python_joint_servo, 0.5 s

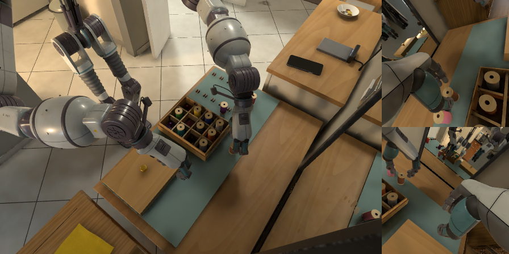R joints 56 43 -38 92 46 -70 20, 797 -295 183, -1 0 -100, 98 17 -1, 42, tips 21 27 153, 30 89 154, 6 89 154. L joints 79 13 -76 52 74 -47 -10, 895 -49 88, -1 0 -100, -71 71 1, 42, tips 22 -27 153, 30 -89 154, 5 -89 154. Torso joints 543. Camera 1025 -485 899, -32 41 -85, 79 61 -1
right.servo_j([0.982, 0.749, -0.665, 1.603, 0.794, -1.230, 0.348])
right.gripper.move(0.042)
right.move_thumb(0.021, 0.027, 0.153)
right.move_index(0.030, 0.089, 0.154)
right.move_middle(0.006, 0.089, 0.154)
left.servo_j([1.387, 0.230, -1.319, 0.910, 1.283, -0.820, -0.181])
left.gripper.move(0.042)
left.move_thumb(0.022, -0.027, 0.153)
left.move_index(0.030, -0.089, 0.154)
left.move_middle(0.005, -0.089, 0.154)
torso.move(0.543)

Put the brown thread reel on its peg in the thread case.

right.move_thumb(0.022, 0.027, 0.153)
right.move_middle(0.006, 0.090, 0.154)
left.servo_j([1.370, 0.216, -1.319, 0.882, 1.274, -0.799, -0.198])
left.move_thumb(0.021, -0.027, 0.153)
left.move_middle(0.005, -0.090, 0.154)
